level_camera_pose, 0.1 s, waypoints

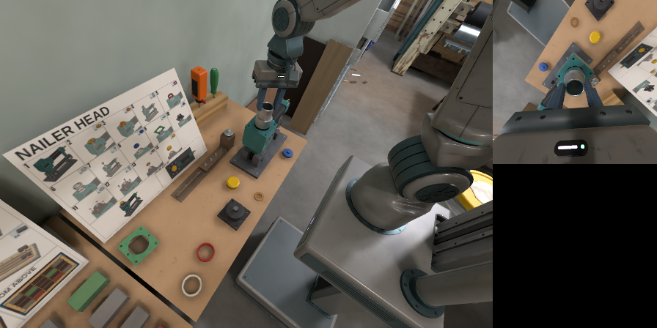R 123 390 504, 0 100 0, -97 0 -23, 38. Base. Camera 650, 13 79 59, 99 -16 0
R531597376500600500403500477038 B500500500

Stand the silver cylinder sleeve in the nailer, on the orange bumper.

R531599376500600499403500476032
